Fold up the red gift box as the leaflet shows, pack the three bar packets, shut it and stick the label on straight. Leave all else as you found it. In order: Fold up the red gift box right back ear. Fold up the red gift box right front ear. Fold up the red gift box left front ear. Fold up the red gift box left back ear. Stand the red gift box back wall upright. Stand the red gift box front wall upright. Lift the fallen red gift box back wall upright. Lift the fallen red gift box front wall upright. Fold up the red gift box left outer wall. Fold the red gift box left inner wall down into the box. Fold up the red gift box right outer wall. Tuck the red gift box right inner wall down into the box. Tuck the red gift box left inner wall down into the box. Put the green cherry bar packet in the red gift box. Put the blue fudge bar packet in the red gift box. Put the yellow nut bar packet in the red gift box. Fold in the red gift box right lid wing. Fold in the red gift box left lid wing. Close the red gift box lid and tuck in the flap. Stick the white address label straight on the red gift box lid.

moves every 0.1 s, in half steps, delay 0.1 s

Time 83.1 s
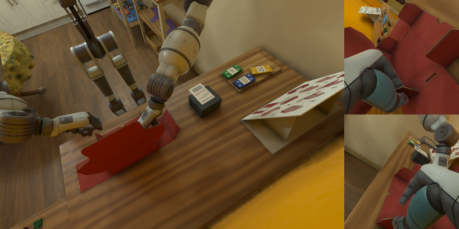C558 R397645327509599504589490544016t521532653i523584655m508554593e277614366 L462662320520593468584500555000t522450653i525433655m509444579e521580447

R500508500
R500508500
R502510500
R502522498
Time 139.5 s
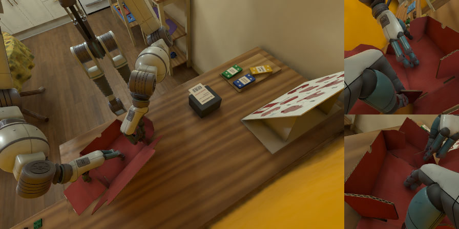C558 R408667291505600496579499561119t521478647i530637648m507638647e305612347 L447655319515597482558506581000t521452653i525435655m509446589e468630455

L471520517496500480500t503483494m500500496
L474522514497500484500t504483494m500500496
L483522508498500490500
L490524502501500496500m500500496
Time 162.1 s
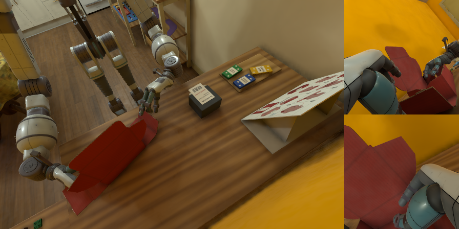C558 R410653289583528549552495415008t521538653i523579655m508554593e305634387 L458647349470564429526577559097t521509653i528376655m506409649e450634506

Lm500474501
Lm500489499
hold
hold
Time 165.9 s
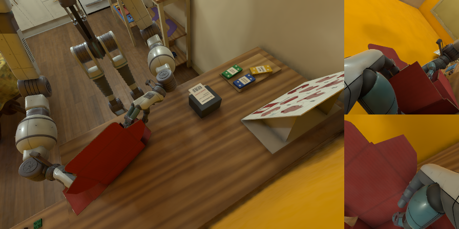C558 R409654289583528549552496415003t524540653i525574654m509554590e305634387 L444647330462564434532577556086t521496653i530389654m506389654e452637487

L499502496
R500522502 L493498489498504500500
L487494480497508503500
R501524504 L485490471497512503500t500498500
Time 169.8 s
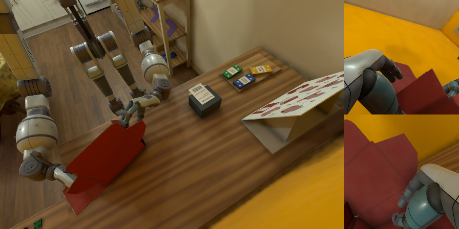C558 R410654289582529549552496415004t525540653i525575654m509554590e304634387 L441639325461535415514594532096t520500654i529386655m506383654e437641483

L502510498t501493500i500503500m500503500e517496504
L500510498t501493500i500504500m500503500e513498505
L502510498t501492500i500506500m500504500
L501510496t501491500i500506500m500505500
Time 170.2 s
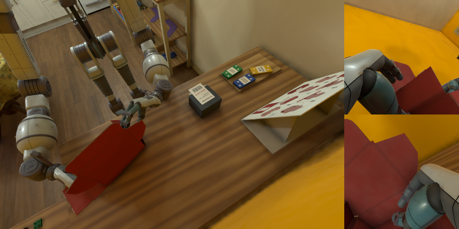C558 R410654289582528549552496415004t525540653i525575654m509554590e305634387 L442640325461534414514594531085t521494654i529390655m506386654e440640484

L501510496504500499500t501490500i500506500m500506500
L499508494508502498500t501489499i500507499m500507499
L499506494509504496500t501488499i500508499m500507499
L498508492513508493500t501486498i500510499m500509499
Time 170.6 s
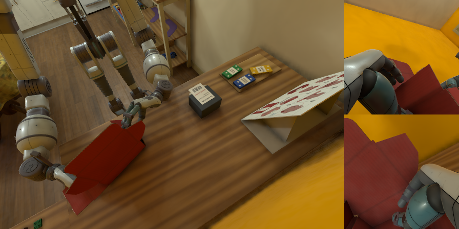C558 R410654289582528549552496415004t525540653i525575654m509554590e304634386 L442642325461536415515593533069t521485654i529399655m506393654e442640484

L498510490517512492500t501485498i500511499m500510500
L498510490519514492500t502484497i500512498m500511499
L496510491520514489500t502484497i500510498m500510499
L496512491522514487500t502485497i500510498m500510499
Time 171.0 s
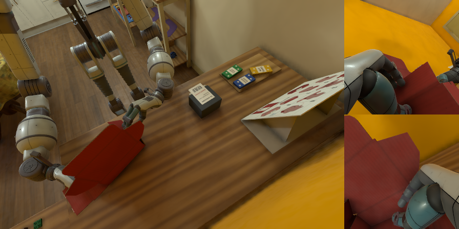C558 R410654289582528549552496415004t525540653i525575654m509554590e304634386 L441643324457547423523588541043t521471652i529412653m506405653e454637484

L496512491523516485500t502487497i500507499
L496514491523514485500t502491498i500507499m500505500e600456478
L496514491523512485500t501500501i500501501m500501501e591454476
L496516493522510487500t500507502i501496502m500498501e578458474
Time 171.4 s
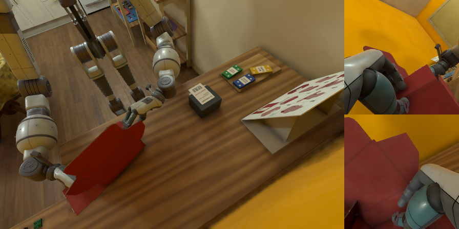C558 R410654289582528549552496415004t525540653i525575654m509554590e305634386 L441646324456562435536578551020t522459650i529421652m506415652e473630481

L495514495522508487500t500506502i501497502m500501501e566460475
L495518495521506485500
L496516493523506483500m500503500
L496518491524504480500t500498500i500502500m500502500
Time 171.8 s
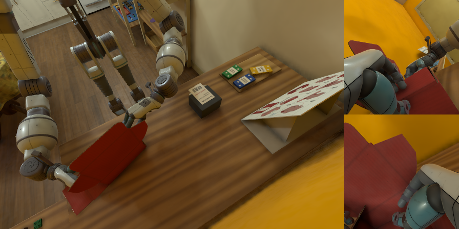C558 R410654290582529549552496415004t525540653i525575654m509554590e305634387 L440649324460575448546566559027t522465652i530418654m506416654e487621476

L498518490524504480500t500499500
L496518493522504481500
L496520493523504483500t500499500i500502499m500502500
L496520493521504485500i500502500
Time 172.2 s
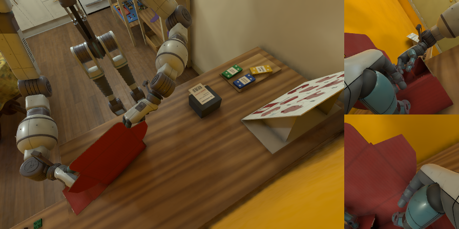C558 R410654289582529549552496415004t525540653i525575654m509554590e305634387 L440652324469587462555549567025t522464652i530419654m506417654e497613469

L499522494517502486500
L501522496515502486500
L502516498514502489500t500499500i500503499m500501500
L502510498512502489500t500498500i500504499m500502500
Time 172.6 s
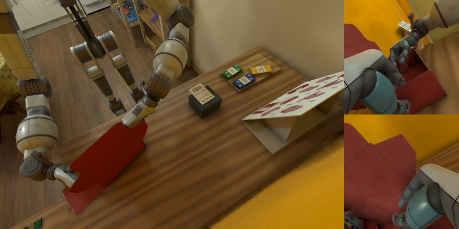C558 R410654289582529549553496415004t525540653i525575654m509554590e305634387 L440656324477594473561535571024t522463652i530419654m506419654e499611463

L502508500512502489500t500497500
L502508500512502489500t500496500i500505499
L504510501514502489500t500496499i500506499m500503499
L504512501510502492500t500496499i500507499
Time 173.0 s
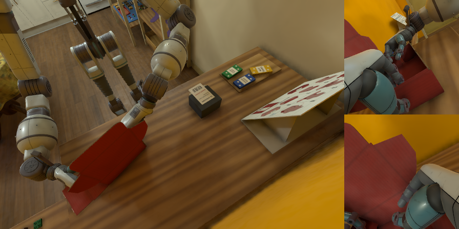C558 R410654289582529549553495415004t525540653i525575654m509554590e305634386 L440657324484597481564525573021t522460652i530419654m506419654e500609458

Lt500497499m500504499
L505512503504500499500t500497499i499508498
Lt500497499i499509498m500504499
Lt500497499i500510497m500505499
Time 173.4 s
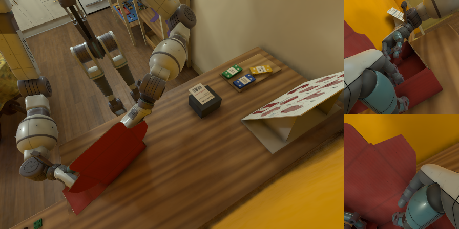C558 R410654289582529549553495415004t525540653i525575654m509554590e305634386 L440657324487598485565520573017t523456651i530419655m506419654e501608456

Lt500497499
Lt500496499i500511497
Lt500496499m500505498
Lt500495499i499512497m500506498
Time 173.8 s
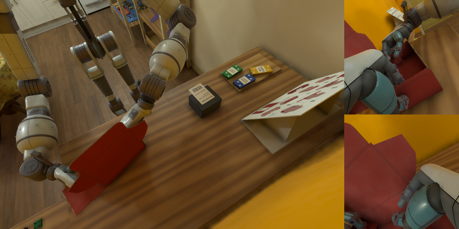C558 R410654289582529549553495415004t525540653i525575654m509554590e305634386 L440657324487598485565520573014t523454650i530420654m506419654e501608456

hold
Lt501494498i500513496
Li500514496m500507498
Lt501493497
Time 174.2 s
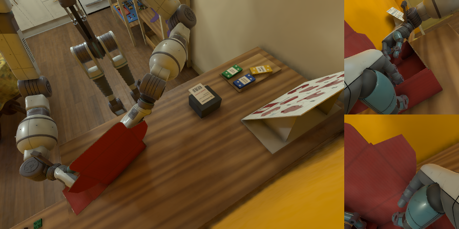C558 R410654289582529549553495415004t525540653i525575654m509554590e305634386 L440657324487598485565520573013t522453650i529420654m506419654e501608456

Lt501492497i500515496
Lt501491497m501507498
Li500516495
Lt501490496m501508497
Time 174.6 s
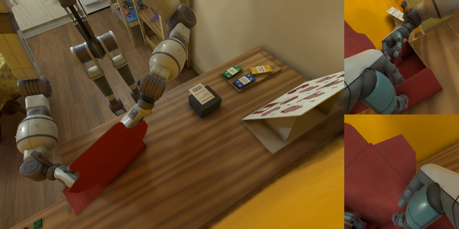C558 R410654289582528549553495415004t525540653i525575654m509554590e305634386 L440657324487598485565520573013t523453650i530420654m506419654e501608456

Lt501489496i499517495m500508497
L504514501t501488495i499517494
L506520499503500497500i499518494m500509497
L506524499t501487495
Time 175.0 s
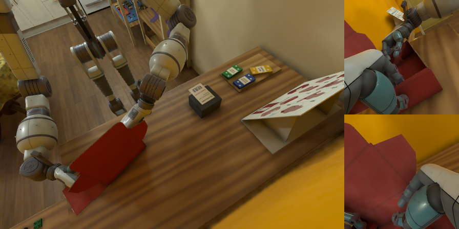C558 R410654289582528549553495415004t525540653i525575654m509554590e305634386 L440657324487598485565520573012t523452650i530420654m506420654e501608456

L505526497505500497500t501486495i500518494
L505530497507502494500t501486495
L503532495510500492500t502485494i500518494m500508497
L503532495514500489500
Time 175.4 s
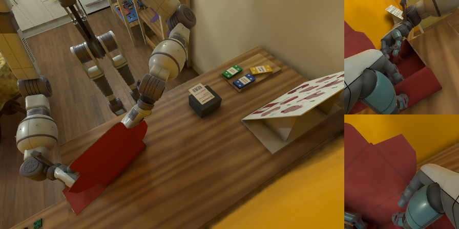C558 R410654290582528549553496415004t525540653i525575654m509554590e305634386 L440658324489598487566517573009t523451649i530422654m506421653e500608454

L501532494516500488500t502484494i499518494m500507498
L501534494515500486500
L501532494515500486500t502483493i499518494
L501528494515500486500t502479492i499521493m501510498
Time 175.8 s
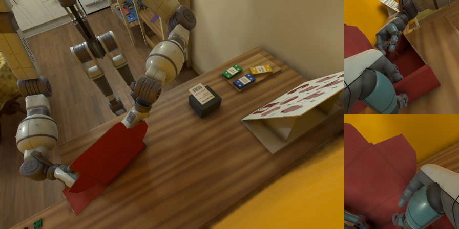C558 R410654290582528549553496415004t525540653i525575654m509554590e305634386 L440660324496600495566507574006t523451649i530425653m506424652e500607449

L501526494516500488500t502478491
L501526496516500488500
L501528496514500489500
L501528496514500489500
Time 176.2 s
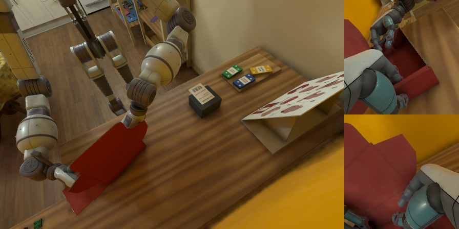C558 R410654290582528549553496415004t525540653i525575654m509554590e305634386 L440660324503600504566495575003t523451649i530428653m507427652e499605443

L501528496514500489500
hold
Lt502475489m500506497
hold
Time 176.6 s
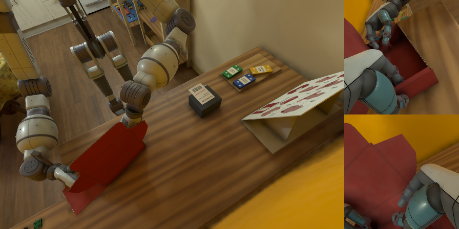C558 R410654290582528549553496415004t525540653i525575654m509554590e305634386 L440660323510599510566486574003t523453650i530429652m507428652e498604438

hold
R496512499
R494500501
R494488501
R492478500
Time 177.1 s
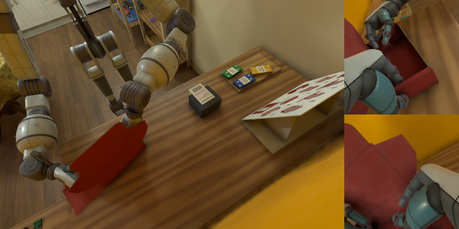C558 R410654290582528550553496415005t523540653i524577654m509554590e304634387 L440660323510599510566486574003t523453650i530429652m507428651e498604438

R482466500
R469462501t500498501i500501501m500500502
R462464502
R463468508500498500500t500501500i500499500
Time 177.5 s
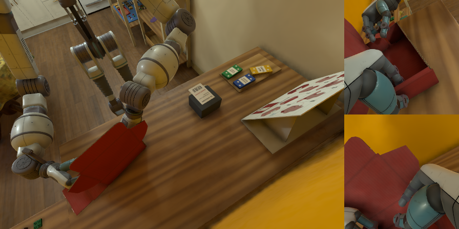C558 R406646290583526549552496414007t521538653i523578655m509554591e300634388 L440660323510599510566486574003t523453650i530430652m507429651e498604438

R477480534487482507500t500506500i500495500
R492494563476466512500i501494500
R502504584468454513500t500505500i501494500
R505506587466452514500t500505500i501494500
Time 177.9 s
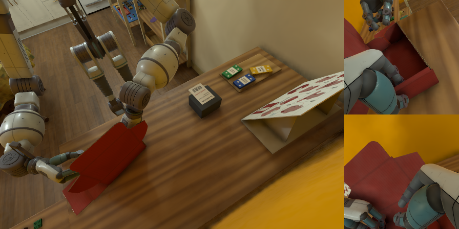C558 R401641297577534555560491421002t521542653i524575655m509554593e293631388 L440660323510599510566486574003t523453650i530430652m507429651e498604438

R505504587467452516500t500505500i501494500
R506504589467452516500t500505500i501494500
R507504587467452516500t500505500i500495500
R509504586466452514500t500501499i500497499
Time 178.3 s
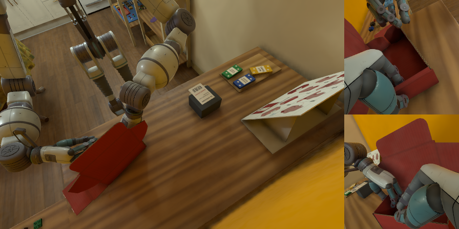C558 R400641316553555565583482447000t522547653i525568656m509554593e287628385 L440660323510599511566486574003t523453650i530430652m507429651e498604438

R512502581466452514500t501510497i502488496m500500498
R515502577466452512500t501511497m500499496
R519500567465454510500t500507499i500498500
R524500560465454508500t500504499i500503501m500500496e516490464
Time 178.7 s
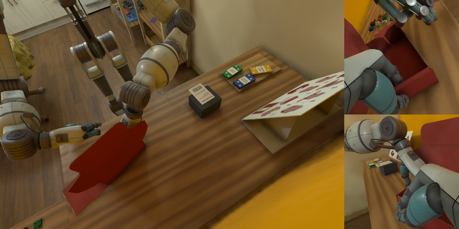C558 R401642333527574561596481481000t521547654i526562654m509554591e283624380 L440660323510599511566486574003t523453650i530430652m507429651e498604438

R531500546464452506500t500503499i500504501m500501500e529492457
R540498532466452502500m500501502
R549496509467452497500t500503499i500500499m500500503
R559494491468452493500i499501500m500500503
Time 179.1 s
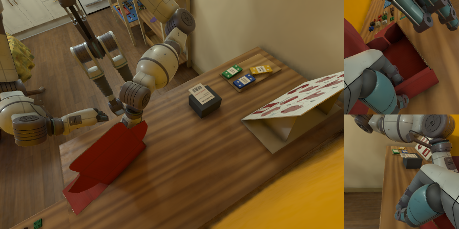C558 R405642342507589545597484517000t521548654i526564655m509554589e288622372 L440660323510599511566486574003t523453650i530430652m507429651e498604438

R567492469467454489500t500503499
R568488456468454485500
R558478448469456480500i500502500
R547472453471460480500
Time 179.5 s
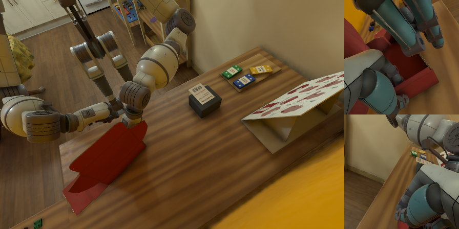C558 R418640338502597524585485551000t521547654i525564655m509554592e302620359 L440660323510599511566486574003t523453650i530430652m507429651e498604438

R542494478478472484500
R541522509488486492500
R528530516
hold
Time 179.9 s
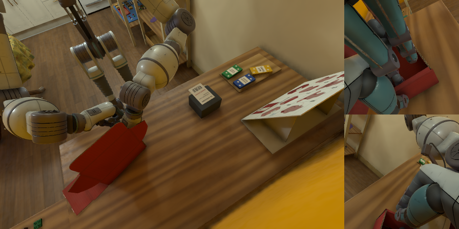C558 R427638333509599510571486569000t521547654i526563655m509554592e310617353 L440660323510599511566485574003t523453650i530430652m507429651e498604438

Rt500503499
R500502498
hold
hold
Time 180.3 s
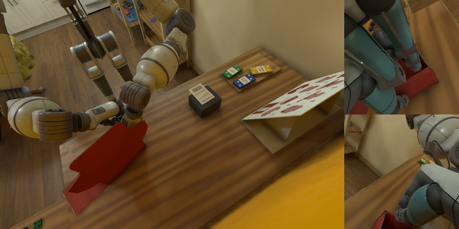C558 R428640334509599509571487569000t521547654i526563655m509554592e311618353 L440660323510599511566486574003t523453650i530430652m507429651e498604438

hold
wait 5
Rt500503499i500503501
hold
Ri500502500
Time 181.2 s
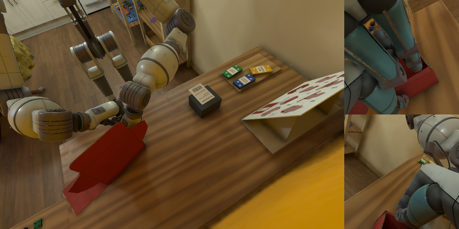C558 R428640334509599509571487569000t521548653i526565655m509554592e311618354 L440660323510599511566486574003t523453650i530430652m507429651e498604438

Rt501504499i501498499m500500498
R501510496t502518493i503484493m500500496
R499522494500498500500t501507498i501497499
R497530495t500503499i499503501m500500496
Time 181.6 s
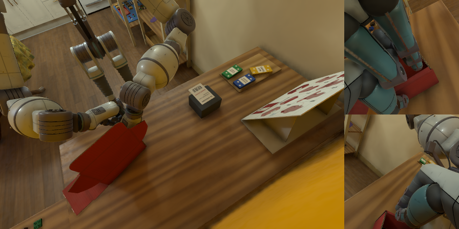C558 R428641334510599509571487569000t521548653i528561654m509554589e311618354 L440660323510599511566486574003t523453650i530430652m507429651e498604438

R495532495t500502499i499505501
R497530495t500501499m501500500
R499526496t500503499i500500499m500500501e501510512
R501522496t501503499i500502500
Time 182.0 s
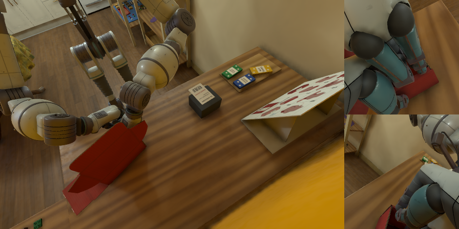C558 R427646333510599510570487570000t520547653i527563655m509554587e310619355 L440660323510599511566486574003t523453650i530430652m507429651e498604438

R502526498
R501532496
R502538498i500501500m500500499
R499542496500500502500
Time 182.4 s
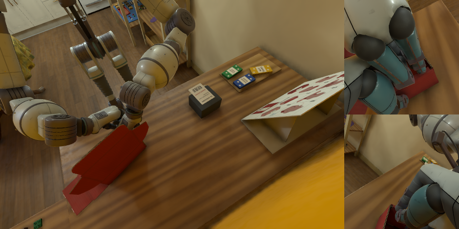C558 R427647333511599510570486570000t520546653i527561654m509554587e310620356 L440660323510599510566486574004t523453650i530429652m507428651e498604438

Ri500502500
Rt501504498i500506501m500500499
Rt500504498i500506501
Ri500506501
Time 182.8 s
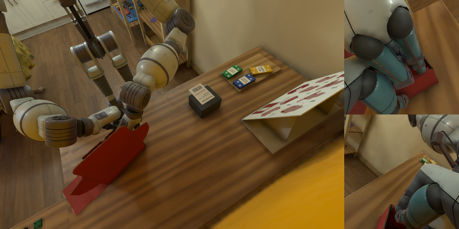C558 R427647333511599511570484569000t520545653i527560654m509554586e310620356 L440661323510599510566486574004t523453650i530429652m506428651e498604438

Ri500506501
Ri500506501
Ri500506501
Ri500506501
R499536496i500507501
R500514498t500504499i500507501
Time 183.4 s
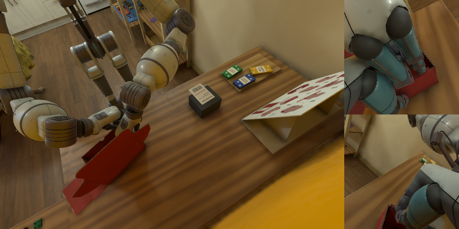C558 R427647333511599511570484569000t520546652i527560654m509554586e310620356 L440661323510599510566486574004t523453650i530429652m506428651e498604438

R500494498i500507501
R501496496i500506501
R503504493i500505501
R501514494i500504500
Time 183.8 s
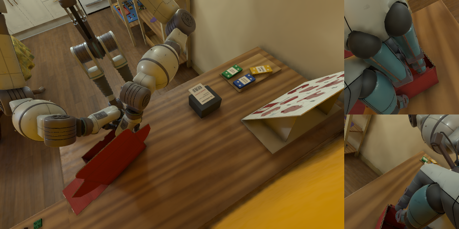C558 R427646333510599510570486570000t519547652i527563655m509554586e310620355 L440661323510599511566486574004t523453650i530430652m507429651e498604438

R501520496i500504500
R502524498i500504500
R502530498i500504500
R500536498
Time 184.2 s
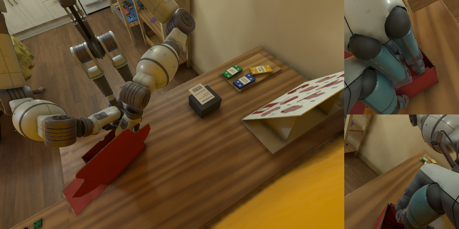C558 R427646333510599510570486570000t519547652i528562654m509554586e310619356 L440661323510599510566486574004t523453650i530429652m507428651e498604438

R499542496
hold
R499542496
hold
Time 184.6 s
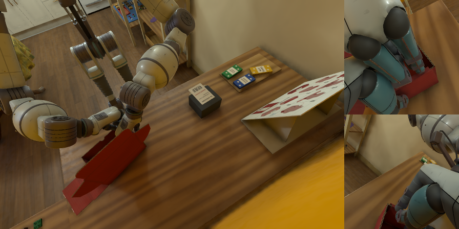C558 R427647333511599511570485570000t519547652i528561654m509554586e311619356 L440661323510599510566486574004t523453650i530429652m507428651e498604438

hold
hold
R499514496i500506501
R500488498t501503499i500506501
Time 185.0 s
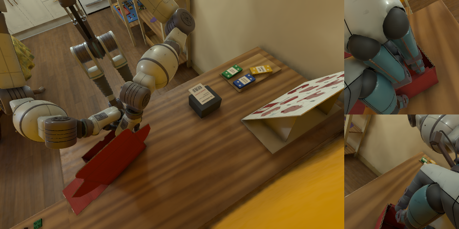C558 R427647333511599511570484569000t519546652i528561654m509554586e311619356 L440661323510599510566486574004t523453650i530429652m507428651e498604438

R499468504
R493452506
R470448484
R447450454
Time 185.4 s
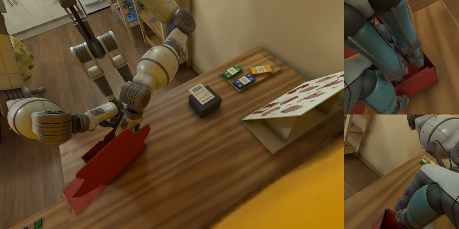C558 R426639334510599510570486570000t519547652i528563655m509554586e310619354 L440661323510599511566486574004t523453650i530429652m507429651e498604438

R427454432 L504516501
R421462430e453470482 L506510501
R419468430i499504500 L516510498502506500500
R422472433500502502500i500504500 L528510496502512500500
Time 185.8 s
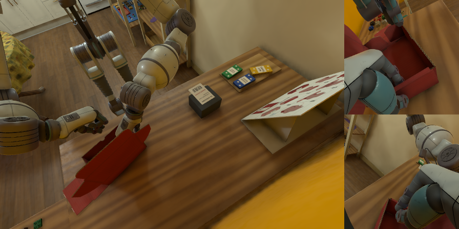C558 R412630321510599509570486570000t519547652i528563655m509554586e301613349 L441661323510599511566485574004t523453650i530429652m507428651e498604438

R437492436500510502500t500494501i499511502m500500501 L534510496502514500500
R456516440500516502500t500481501i498525503m500500505 L538510496502516500500
R468532441500520502500t500472500i496535502m500500507 L538510496502516500500
R470534441498522502500t501478500i496529500 L542510495502516500500
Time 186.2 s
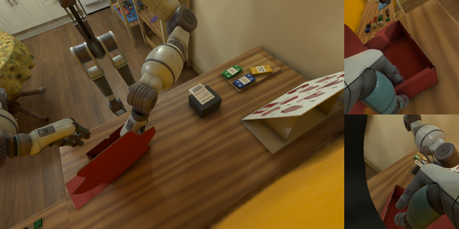C558 R400628308511599509575486564009t519536653i526576658m509554589e293608347 L447661322512599510573485567004t523453650i530429652m507428651e500601437

R468534441498522502500t501489500i497517498 L542510495502516500500
R467532444498522502500t501498500i498503497 L542510495500516500500
R468532441498522502500i499498498 L540510495500516500500
R468530441498522502500t501501500 L541510493502516500500
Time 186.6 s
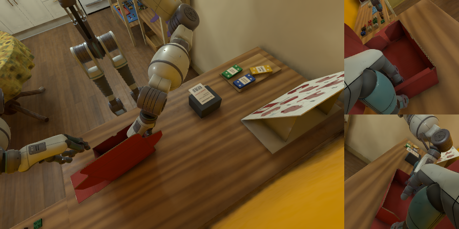C558 R394634296511599507585488552035t520520653i522597656m509554593e289607348 L454661320512599508580485559004t523453650i530429652m507428651e502598435

R468530441498522502500t501501501i500498500 L541510493502516500500
R468532441498522502500 L539512493502516500500
R468532441498522502500t500502500 L526518498
R471528445498520502500 L514524499
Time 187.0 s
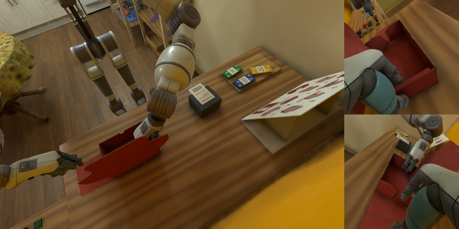C558 R387639284510599505592489538033t521521653i522594655m509554593e287606349 L462661319513599507586485550004t523453650i530429652m507428651e503596433

R482520465498514500500
R493512485t500501500i499499499
hold
hold
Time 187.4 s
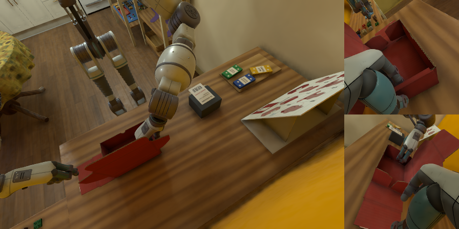C558 R384642278510599503595489531031t521523653i522593655m509554593e286606349 L462661319513599507586485549004t523453650i530430652m507429651e503595432

hold
Rt500499501i500502501
Rt500491502i499511502
Rt500479501i499521501
Rt500472499i500530498
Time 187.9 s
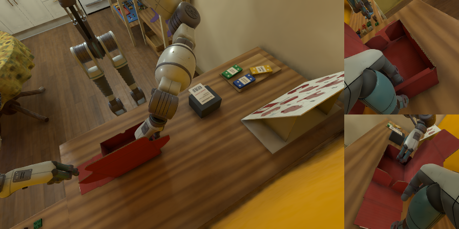C558 R384643278510599503594489531035t521520654i521597656m509554593e286606349 L462661319513599507586485549004t523453650i530430652m507429651e503596432

Rt500473497i501523497
Ri501514497
hold
hold
